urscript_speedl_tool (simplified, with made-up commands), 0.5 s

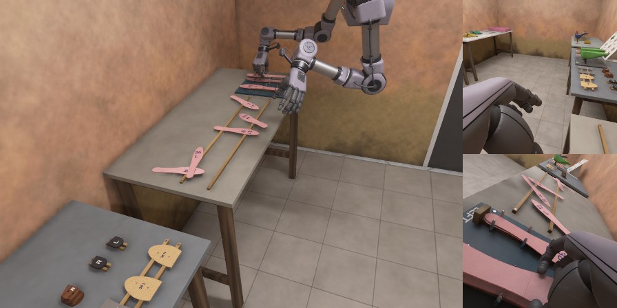R 125 779 1837, 8 99 -6, -51 -2 -86, 20, tips 16 22 109, 23 69 110, 5 44 67, -12 42 60, -27 39 54. L 127 575 1102, -60 79 -12, -13 5 99, 96, tips 15 12 123, 26 -105 124, 5 -106 125, -16 -106 122, -40 -102 103. Base. Camera 1628, -5 58 81, 100 9 0

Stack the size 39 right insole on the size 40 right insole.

right: speedl(in_tool([0.003, 0.000, 0.042, 0.00, 0.00, 0.00]), a=5)
right: rq_move(243)
right: set_thumb([0.000, 0.000, 0.000])
right: set_index([0.000, 0.000, 0.000])
right: set_middle([0.000, 0.000, -0.003])
right: set_ring([0.000, 0.000, 0.000])
right: set_little([0.000, 0.000, 0.000])
left: speedl(in_tool([0.000, 0.000, 0.000, 0.00, 0.00, 0.00]), a=5)
left: rq_move(0)
left: set_thumb([0.000, 0.000, 0.000])
left: set_index([0.000, 0.000, 0.000])
left: set_middle([0.000, 0.000, 0.000])
left: set_ring([0.000, 0.000, 0.000])
left: set_little([0.000, 0.000, 0.000])
set_base([0.000, 0.000, 0.000])
